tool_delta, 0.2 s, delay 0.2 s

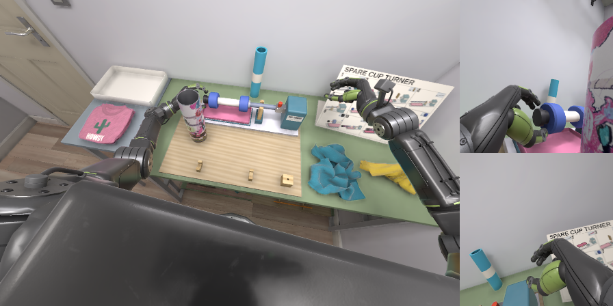R 349 407 458, -58 55 60, 61 -19 77, 29, tips 15 25 125, 24 68 126, 6 69 125, -10 41 66, -21 39 59. L -113 535 555, 95 31 8, -13 62 -78, 48, tips 15 -15 124, 24 -78 125, 6 -78 125, -10 -41 66, -22 -39 59. Base. Head 14 62. Camera 1398, 0 88 47, 100 0 0

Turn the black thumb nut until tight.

R500500500t500500500m500500500l500500500 L499499501479507443501t500501501i500500500m500500500r500501500l500500500 B500500500 E500499
